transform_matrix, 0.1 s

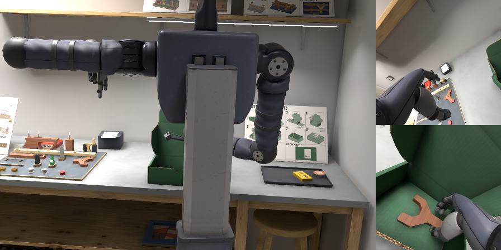R 455 -7 897, 0 0 -100, 98 -19 0, 37, tips 15 20 125, 24 73 126, 7 73 125, -10 40 66, -21 39 59. L 457 362 1236, 17 0 -98, -98 4 -17, 76, tips 16 -1 124, 24 -92 125, 7 -92 125, -10 -41 66, -21 -39 60. Base. Camera -1219 166 1504, 97 -9 -23, -9 -100 3
right matrix: 0.191 0.982 -0.002 0.455 0.982 -0.191 0.003 -0.007 0.003 -0.002 -1.000 0.897; gripper: 0.037; thumb: 0.015 0.020 0.125; index: 0.024 0.073 0.126; middle: 0.007 0.073 0.125; ring: -0.010 0.040 0.066; little: -0.021 0.039 0.059
left matrix: -0.038 -0.984 0.175 0.457 -0.999 0.038 -0.002 0.362 -0.005 -0.175 -0.985 1.236; gripper: 0.076; thumb: 0.016 -0.001 0.124; index: 0.024 -0.092 0.125; middle: 0.007 -0.092 0.125; ring: -0.010 -0.041 0.066; little: -0.021 -0.039 0.060
base: 0.000 0.000 0.000

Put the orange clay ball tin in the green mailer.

right matrix: 0.140 0.990 -0.002 0.442 0.990 -0.140 0.003 -0.009 0.002 -0.002 -1.000 0.940; gripper: 0.041; thumb: 0.015 0.017 0.125; index: 0.024 0.076 0.126; middle: 0.007 0.076 0.125; little: -0.021 0.039 0.060
left matrix: -0.038 -0.984 0.175 0.457 -0.999 0.038 -0.001 0.362 -0.005 -0.175 -0.985 1.236; thumb: 0.016 -0.002 0.124; middle: 0.006 -0.093 0.125; ring: -0.010 -0.040 0.065
